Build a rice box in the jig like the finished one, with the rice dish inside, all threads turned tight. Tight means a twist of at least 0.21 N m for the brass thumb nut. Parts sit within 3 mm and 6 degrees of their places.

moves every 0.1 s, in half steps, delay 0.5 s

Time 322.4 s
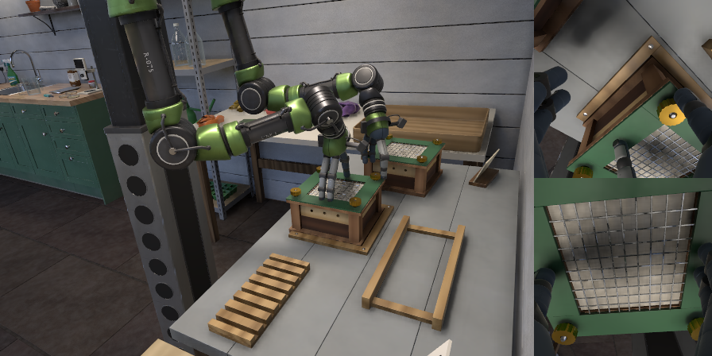C524 R535612484500600499448500414126t500425645i512575646m488575646e441566458 L565611502500600499509499400103t500562645i512442647m488442647e485564556

Lt500495501
Lt500494501
hold
L495502501t500494501
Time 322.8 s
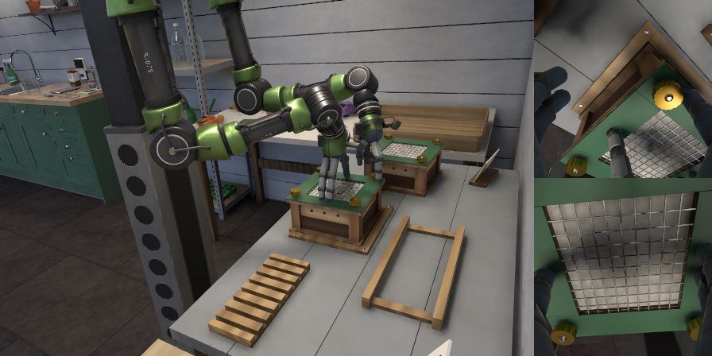C524 R535612483500600499448499414126t500425645i512574647m488574647e441566458 L561611500500600499509499400105t500564645i512442647m488442647e484565556

L484502504t500494501
Rt500505503 L476502509t500493501
L474500517
Rm500489504 L478500524t500493501
Rt500505502 L486500531t500492501
L496502533
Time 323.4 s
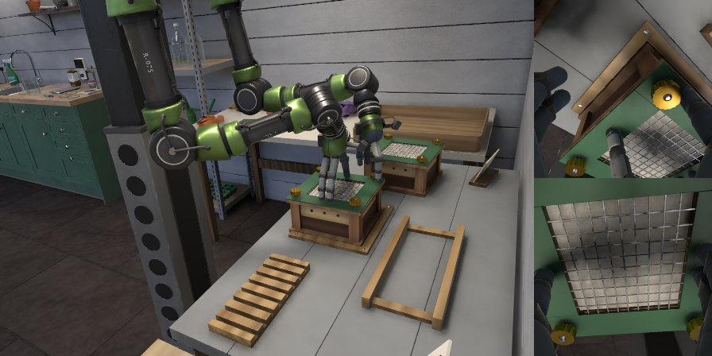C524 R535612483500600499448499414126t500424645i512574647m488574647e441566458 L561611500500600499508499400103t500562645i512442647m488442647e483565557

L508502533t500492502
Ri500498502 L520502529
L528500524t500497501
L534500513t500500501
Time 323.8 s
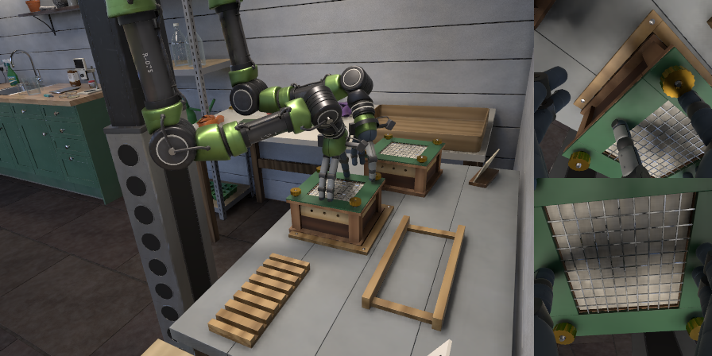C524 R535612483500600499448500414126t500424646i512573647m488573647e441566458 L557611502500600499508499400102t500561645i512442647m488442647e479565559

Rt500505501i500497501 L537500504t500503499
L535500493t500505499
L528500484t500506498
Ri500496501 L522500476t500507499
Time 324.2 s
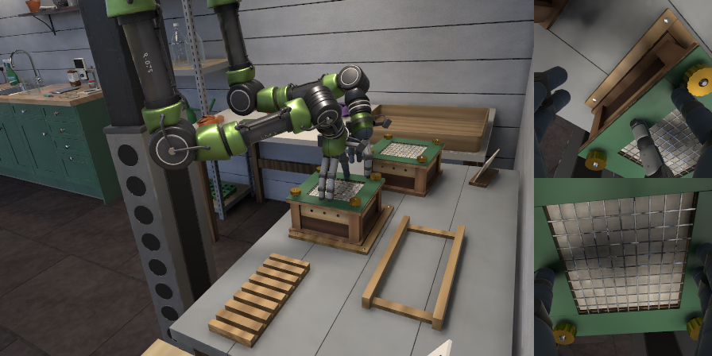C524 R535612483501600499448500414126t500425646i512574647m488574647e441566458 L557611507500600499507499400094t500553647i512442647m488442647e479565559

Rt500504502 L514500469t500509498
Rm500488504 L503500464t500510498
L491500464t500510498
L479500469t500509498
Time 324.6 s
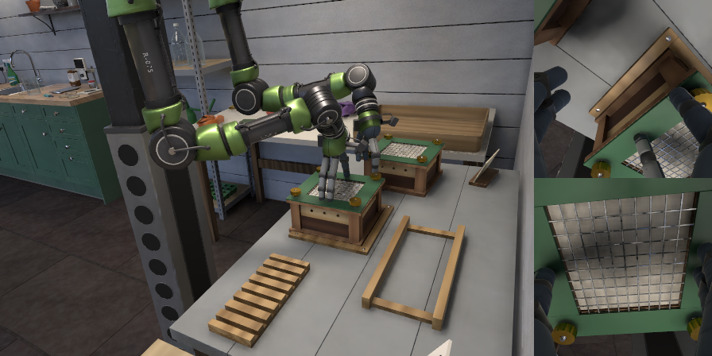C524 R535612484501600499448499414126t500425645i512575647m488574647e441566458 L563611508499600499508499400094t500553647i512442647m488442647e483565558

L471500475
Ri500496501 L466500487
Ri500496501m500488503 L465500495t500500501
L469500505t500497501
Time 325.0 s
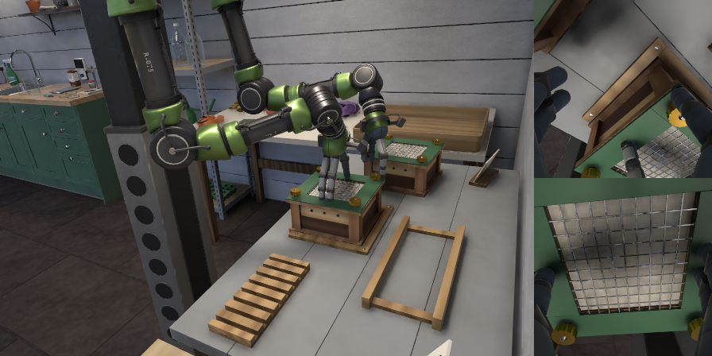C524 R535612484500600499448500414126t500425645i512575646m488575647e441566458 L566611504500600500509500400098t500557646i512442647m488442647e486564556

L473500514t500495502
L479500523t500495501
Ri500496502m500488504 L488500528t500494501
L498502531t500494501
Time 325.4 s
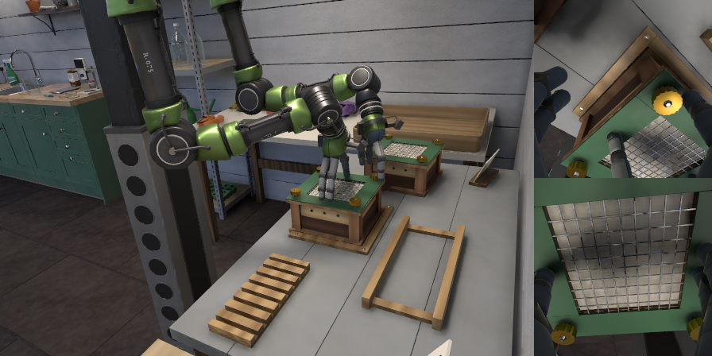C524 R535612483500600499448499414126t500425645i512574646m488574647e441566458 L561611500500600500509500400106t500565644i512442647m488442647e483565557

L509502531t500493501
Rt500505503 L520502529t500493501
Rm500489505 L530500523t500494501
Rt500506503 L538500514
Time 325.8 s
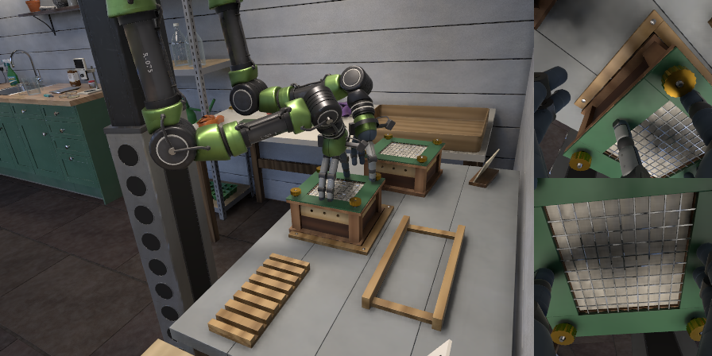C524 R535612483500600499448499414126t500424645i512574646m488574646e441566458 L557611502500600499508499400104t500564645i512442647m488442647e479565559

Ri500497502 L542502504
L537500492t500502500
L531500484t500503500
Rt500505501 L522498476t500505499
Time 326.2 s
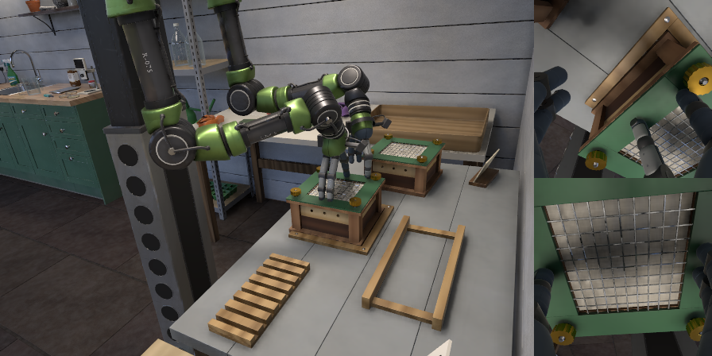C524 R535612483501600499448499414126t500424645i512574647m488573646e441566458 L557611507499600499507499400098t500557646i512442647m488442647e478565559

Rm500488504 L514500469t500507499
Rt500504501 L505500465t500509498
Ri500495501 L493500465t500510498
L480500467t500511498
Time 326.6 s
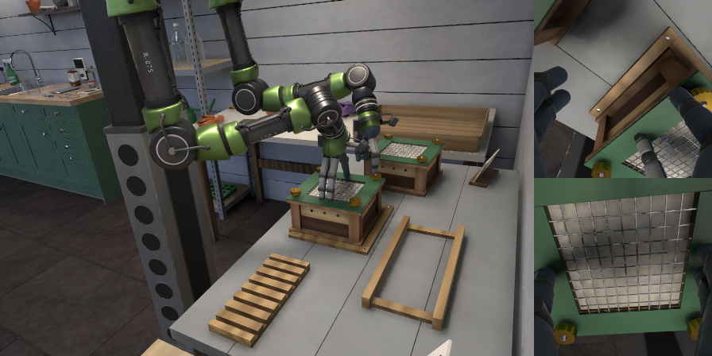C524 R535612484501600500448500414126t500425646i512575647m488574647e441566458 L563611508499600499508499400094t500553646i512442647m488442647e483565558

Rm500487504 L469500474t500509498
L469500481t500505499
Ri500495502
Lt500499501
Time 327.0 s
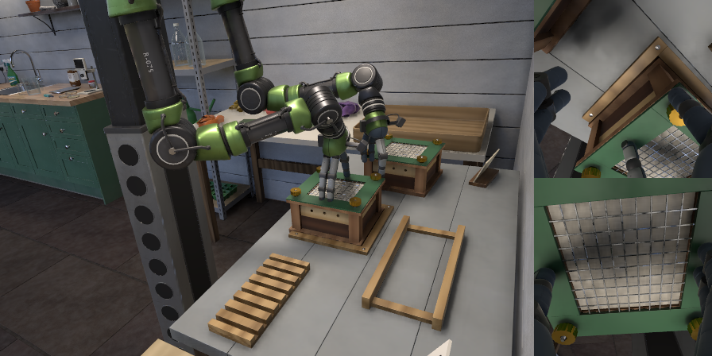C524 R535612484500600499448500414126t500426645i512575647m488575647e441566458 L566611504500600500509500400095t500554646i512442647m488442647e486564556

Lt500496501
Lt500495501
Ri500496502 L500500500
L497500501t500496501
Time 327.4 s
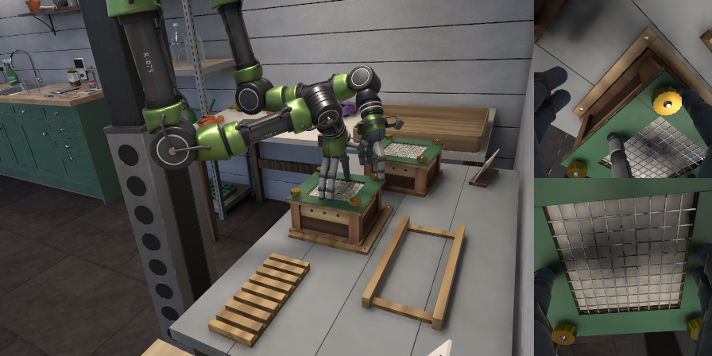C524 R535612483500600499448499414126t500425645i512574646m488574647e441566458 L562611500500600500509500400105t500565644i512442647m488442647e484565556

L489500503t500496501
Rm500488503 L480500506t500495501
L473500514
L473502521t500494501
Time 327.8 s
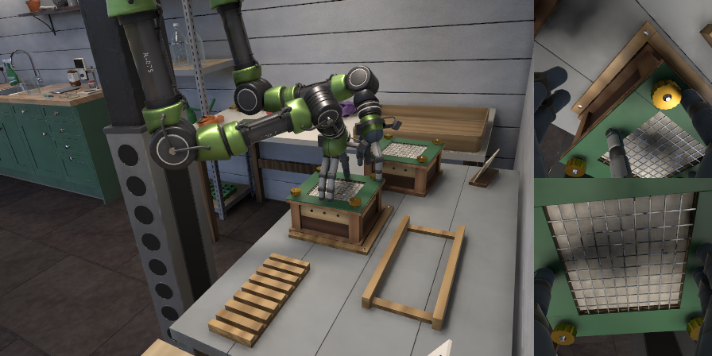C524 R535612483500600499448499414126t500425645i512574647m488574647e441566458 L561611500500600499508499400103t500562645i512442647m488442647e484565556

L481502528t500493501
Rm500489504 L490502532
L504502533t500492501
Rt500506503 L514500532
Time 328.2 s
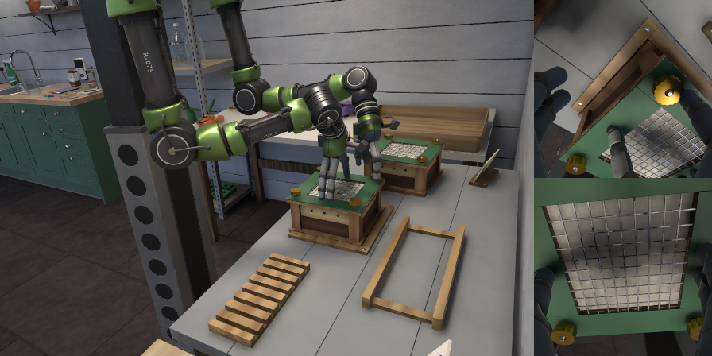C524 R535612483500600499448499414126t500425645i512574647m488574646e441566458 L560611500500600499508499400103t500562645i512442647m488442647e483565557

L526500527t500495501
L533500520
Ri500496501 L539502509t500500501
L536502498t500503500
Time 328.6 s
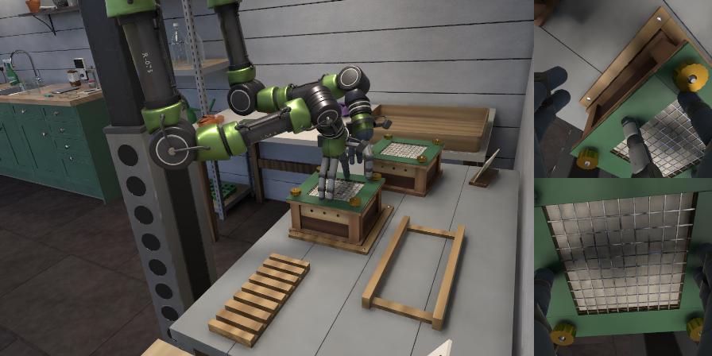C524 R535612483501600499448499414126t500424645i512574647m488574646e441566458 L556611505500600499508499400100t500559645i512442647m488442647e478565559

L531500488t500505499
Rm500489505 L526500481t500506499
L518500471t500507499
Rt500505502i500495502m500488505 L509500466t500509498
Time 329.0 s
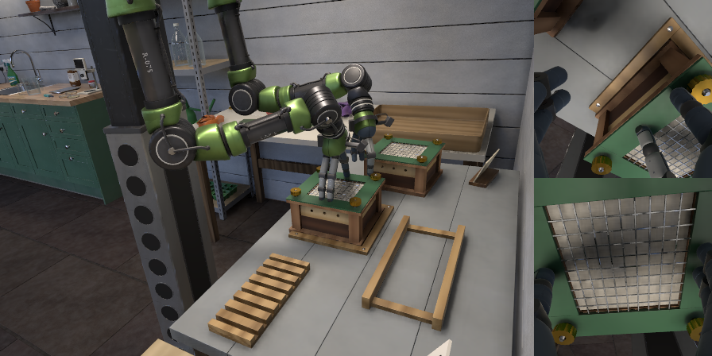C524 R535612483501600499448500414126t500425646i512574647m488574646e441566458 L561611509500600499508499400095t500554646i512442647m488442647e480565559

L498500464t500510498
L486500466t500510498
Rt500504501 L474500473t500509498
L467500480t500505499
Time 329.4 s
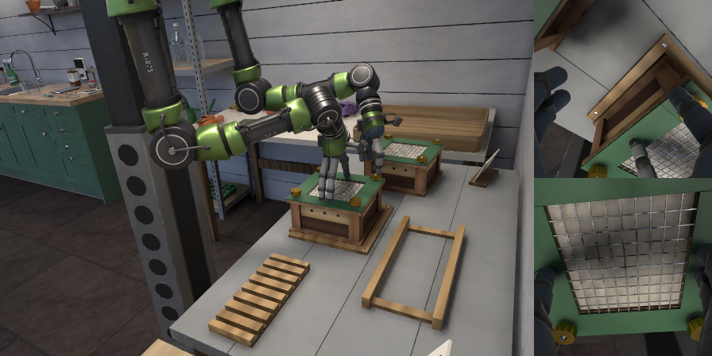C524 R535612484501600499448500414126t500426646i512574646m488575647e441566458 L565611507500600499509499400094t500553647i512442647m488442647e485564557

Ri500495502 L466500491t500501500
Rm500488503 L467500501t500499500
Rt500504502 L470500510t500496501
L475500518t500494501
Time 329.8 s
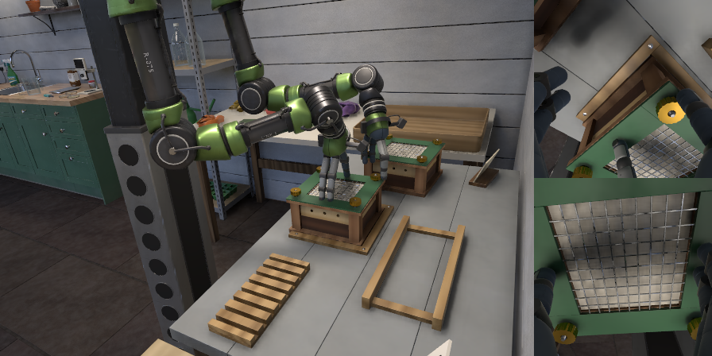C524 R535612484500600500448500414126t500425646i512574646m488574647e441566458 L564611501500600500509500400104t500563645i512442647m488442647e486564556

Ri500496502 L483500525t500494501
L491502530t500493502
L502502532t500493502
L514502532t500492502
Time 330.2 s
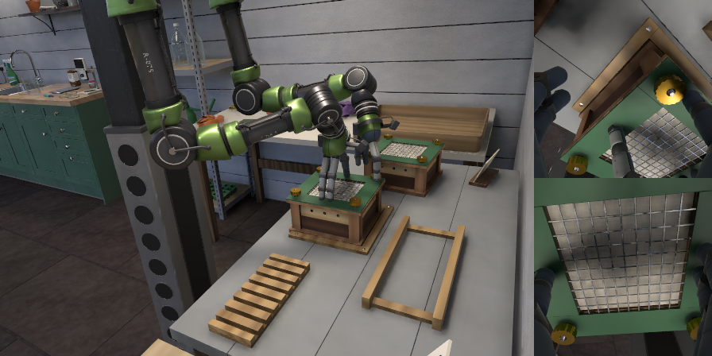C524 R535612483500600499448499414126t500425645i512574647m488574647e441566458 L559611501500600499508499400106t500565644i512442647m488442647e482565557

Rt500506502 L526500527t500492501
L535500519
Ri500497501m500490503 L545500511t500494501
L550500502
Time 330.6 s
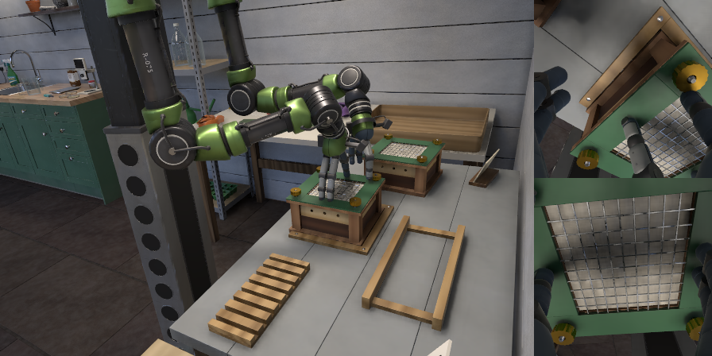C524 R535612483500600499448499414126t500424645i512573647m488573647e441566458 L556611505500600499508499400103t500562645i512442647m488442647e478565559

Rt500506503i500498501 L550502491
Rm500491504 L548502482
L544502473t500503500
L539504467t500507499
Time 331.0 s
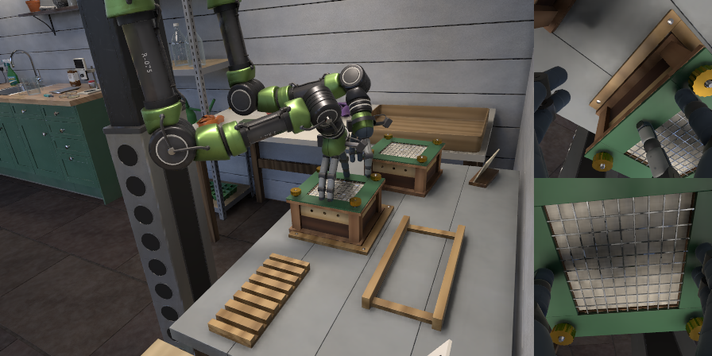C524 R535612483501600498448499414126t500424645i512573647m488573647e441566458 L558611508499600499505499400097t500557646i512442647m488442647e480565559

L523504462t500512498
Rt500505502i500497501 L512500465t500514498
L507498474t500514498
hold
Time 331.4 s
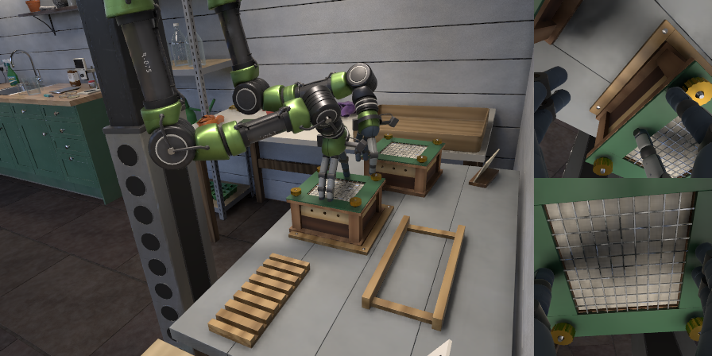C524 R535612484501600499448499414126t500425646i512574647m488574647e441566458 L564610507499600499505499400089t500548647i512442647m488442647e485564557

Ri500497501 Lt500499500
Ri500497501m500489503
hold
Rt500504501
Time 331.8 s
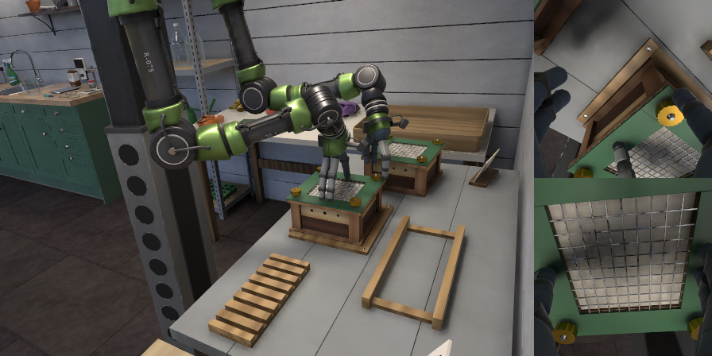C524 R535612484501600499448500414126t500426646i512574647m488574647e441566458 L567611501500600499508499400101t500560645i512442647m488442647e488564555

hold
hold
Rt500505502 L500500500
hold
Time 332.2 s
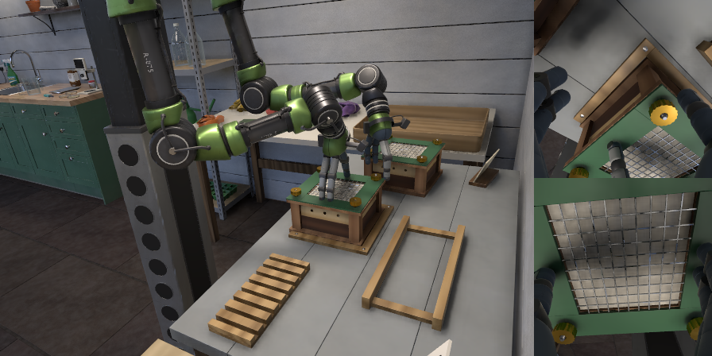C524 R535612484500600499448500414126t500425646i512574646m488574646e441566458 L567611501500600499508499400101t500560645i512442647m488442647e488564555

hold
R494502499t500511501i500491500m500488501 Lt500508500i500492500m500491500
R494478499t500513500i500488500m500486500 Lt500513501i500488501m500487501
R495440497i500488500 Li500488501m500488500
R498404496t500505500i500499500m500501500 Lt500508500i500491500m500491500
R496382491t500515502i500488502m500490502 Lm500496499
R497382482500498500500t500504500i500497500m500497500
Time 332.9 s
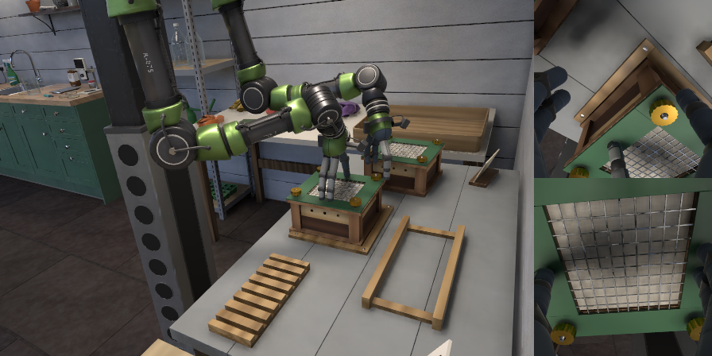C524 R535612483500600499448499414126t500425645i512573646m488573646e441566458 L567611501500600499508499400104t500561645i512440647m488441647e488564555

R499402467500494500500t500510501i500492501m500491501 Lt500501500
R503432453500492500500t500521499i500484500m500483500 L497498501
R506470436500490500500t500496499i500501499m500502499 L498480499
R509502424500490500500t500491499 L497458498500502500500
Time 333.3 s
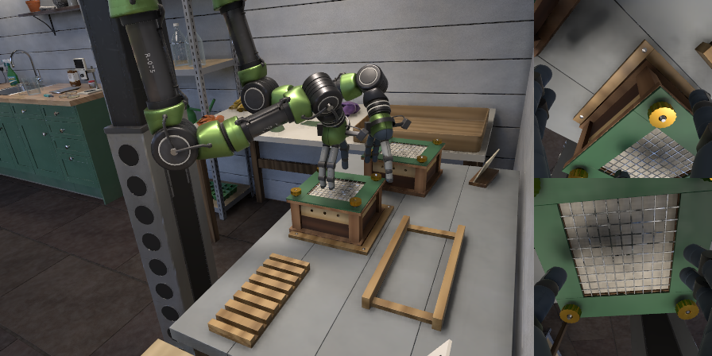C524 R535600483501600500448500414106t500439646i512562647m488562647e442566458 L568611501500600499508499400126t500574646i512427647m488426647e488564555

R510538410499488502500 L485440493501508498500
R508564402499486502500 L473434486500514500500
R508578402500486500500 L450442474500526500500
R508580409500488500500 L429456462500538500500
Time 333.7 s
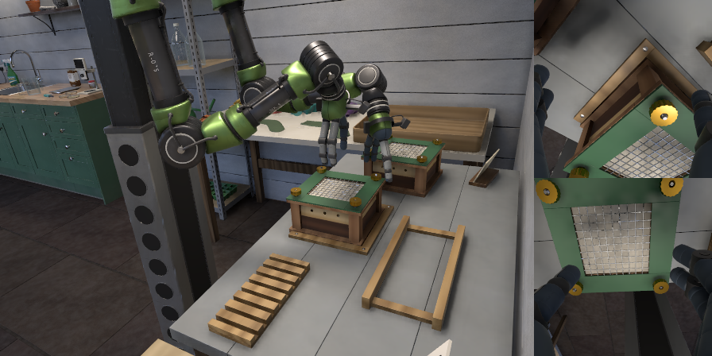C524 R535586476501600500452501412076t500455647i512549648m488548648e447565458 L567610501500600499508499400126t500575646i512426647m488426646e488564555

R508568425498490499500 L407472449500552500500
R505552445498492499500 L393484440500560500500
R501532468 L392492439500560500500
R499514486 L399500446500554500500
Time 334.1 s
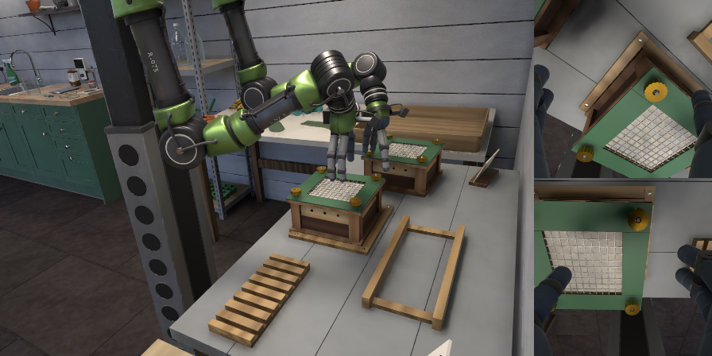C524 R537593462500600501458501409099t500442646i512557647m488558647e448565456 L565601500500600499503499400126t500575646i512426647m488426646e488564554

L420518459499544502500
L440536471499532502500
R499500502 L464550483499520502500
L480552490
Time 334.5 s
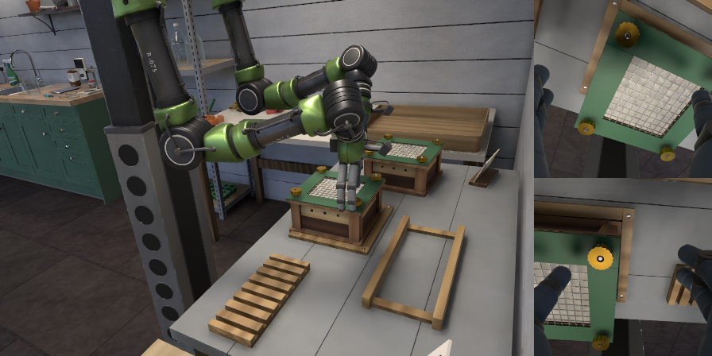C524 R538605449500600501463501407099t500441646i512558647m488558647e450565454 L547596490501600500469500405126t500575646i512426647m488426646e484564554

L490538497
hold
hold
L499500502
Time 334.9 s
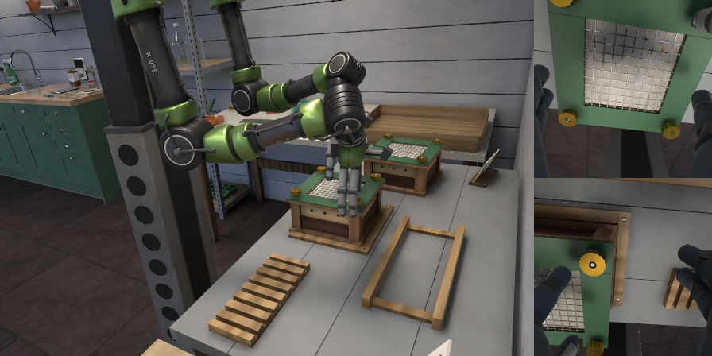C524 R538605448500600500463501407099t500441646i512558647m488558647e450565454 L536601483500600500449500414126t500575646i512426647m488426646e481565554

L499500502
hold
hold
hold
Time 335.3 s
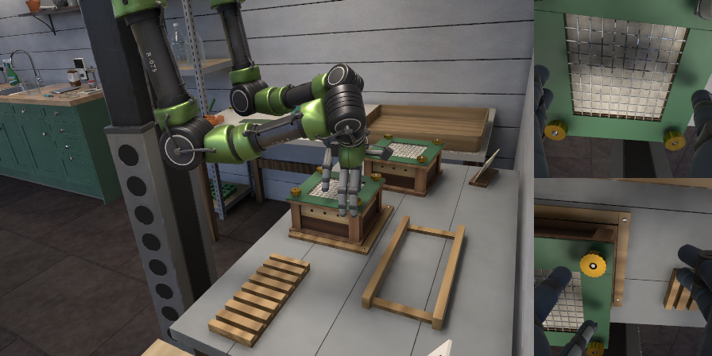C524 R539605448500600500463500407099t500441646i512558647m488558647e450565454 L535606483500600500448500414126t500575646i512426647m488426646e480565555

L497498501
L496498502
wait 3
R497510501 L499512502
R496520500 L500526500
R496528500 L499536502
